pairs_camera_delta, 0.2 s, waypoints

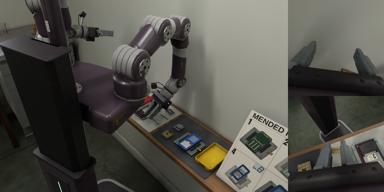R 25 93 1184, -63 77 14, -47 -51 72, 24. L -211 -346 1321, 75 -10 66, 66 19 -72, 94. Base. Camera 821, 0 -82 -57

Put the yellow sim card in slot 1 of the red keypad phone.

R: position x=+1 y=-6 z=+8 rotation rx=+1.6 ry=-10.5 rz=-10.8 grip=-10 | L: position x=+0 y=+0 z=+0 rotation rx=+0.0 ry=+0.1 rz=+0.0 | base forward=+0 left=+0 turn_left=+0.0
